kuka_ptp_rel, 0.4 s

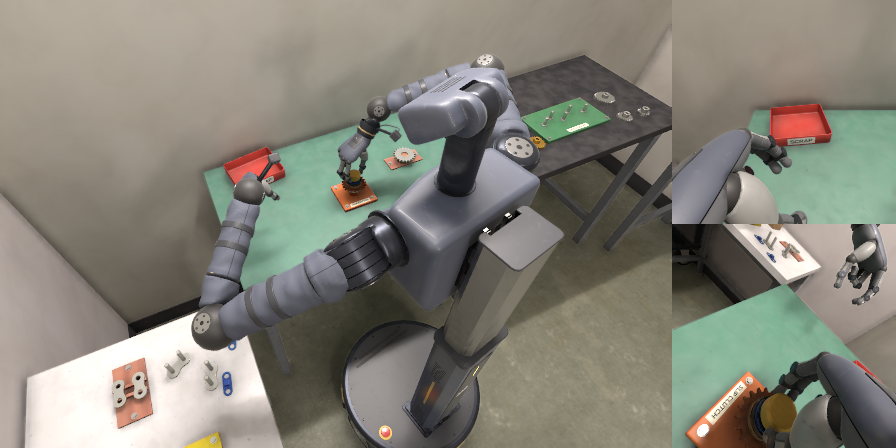R joints 99 41 -115 103 120 -41 -47, 478 -85 101, 0 -1 -100, 0 100 -1, 35, tips 16 22 124, 24 71 125, 6 72 125, -10 42 56, -22 42 51. L joints 35 61 -31 126 55 -65 71, 509 202 178, 9 -52 -85, -98 -18 0, 50, tips 15 -15 124, 24 -79 126, 7 -80 125, -10 -40 66, -21 -39 60. Torso joints 729. Base. Camera -281 502 1031, 52 -35 -78, -58 -81 -3

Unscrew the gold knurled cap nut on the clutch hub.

R: PTP_REL {A1 -6.74, A2 -12.12, A3 8.66, A4 -19.51, A5 8.84, A6 -33.90, A7 -44.73}
R: GRIP(19.9)
R: SET_thumb({thumb_x -1.1, thumb_y -0.6, thumb_z 0.1})
R: SET_middle({middle_x 1.2, middle_y 0.7, middle_z 0.0})
R: SET_ring({ring_x 0.5, ring_y 1.5, ring_z -1.6})
L: PTP_REL {A1 -0.07, A2 0.01, A3 -0.02, A4 0.06, A5 -0.10, A6 0.03, A7 0.06}
L: GRIP(49.8)
